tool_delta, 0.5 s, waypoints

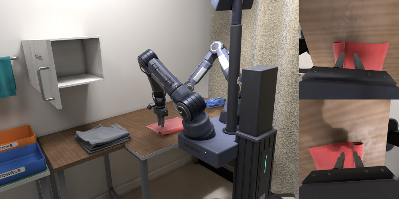R 250 603 1548, 0 100 0, 49 0 -87, 28. L 43 602 1431, 0 100 0, -49 0 87, 29. Base. Camera 665, -2 28 96, 100 6 0

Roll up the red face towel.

R498543507506500497500 L502451507495500498500 B500500500
